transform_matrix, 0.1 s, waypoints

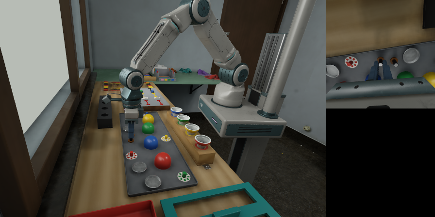R 556 227 41, 0 0 -100, 9 -100 0, 11. Camera 525 828 408, -13 -91 -39, -99 11 8
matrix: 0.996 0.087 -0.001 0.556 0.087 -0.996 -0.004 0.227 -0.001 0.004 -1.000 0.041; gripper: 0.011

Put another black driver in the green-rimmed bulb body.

matrix: 0.997 0.078 -0.007 0.556 0.078 -0.997 -0.007 0.227 -0.008 0.006 -1.000 0.054; gripper: 0.008
